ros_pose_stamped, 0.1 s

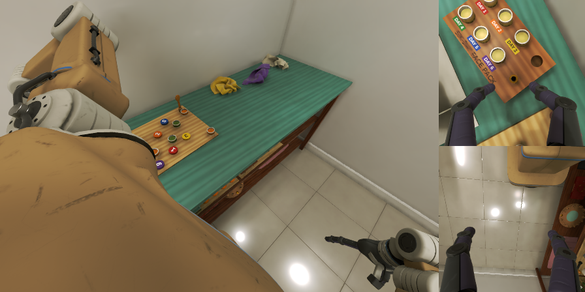R 408 -200 -24, 0 0 -100, 0 100 0, 126, tips 0 -74 146, 0 74 147. L -136 698 108, -35 16 -92, 42 91 0, 60, tips 0 39 146, 0 -38 146. Base. Head 48 51. Camera 68 60 598, 42 47 -78, 74 -67 0
right_pose: {position: {x: 0.4078, y: -0.1996, z: -0.0237}, orientation: {x: 0.000, y: -1.000, z: 0.001, w: 0.001}}
right_gripper: {position: 0.1261}
right_thumb: {thumb_x: 0.0000, thumb_y: -0.0744, thumb_z: 0.1461}
right_index: {index_x: 0.0000, index_y: 0.0736, index_z: 0.1467}
left_pose: {position: {x: -0.1363, y: 0.6979, z: 0.1075}, orientation: {x: -0.208, y: -0.958, z: -0.044, w: 0.191}}
left_gripper: {position: 0.0599}
left_thumb: {thumb_x: 0.0000, thumb_y: 0.0386, thumb_z: 0.1459}
left_index: {index_x: 0.0000, index_y: -0.0379, index_z: 0.1463}
base: {forward: 0.0000, left: 0.0000, turn_left: 0.000}
head: {pan: 0.837, tilt: 0.890}

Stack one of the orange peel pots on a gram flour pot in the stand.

right_pose: {position: {x: 0.4073, y: -0.1994, z: -0.0236}, orientation: {x: 0.000, y: -1.000, z: 0.000, w: 0.001}}
left_pose: {position: {x: -0.0824, y: 0.6978, z: 0.1190}, orientation: {x: -0.266, y: -0.944, z: -0.055, w: 0.188}}
left_gripper: {position: 0.0603}
left_thumb: {thumb_x: 0.0000, thumb_y: 0.0387, thumb_z: 0.1459}
left_index: {index_x: 0.0000, index_y: -0.0379, index_z: 0.1464}
base: {forward: 0.0000, left: 0.0001, turn_left: 0.000}
head: {pan: 0.836, tilt: 0.890}
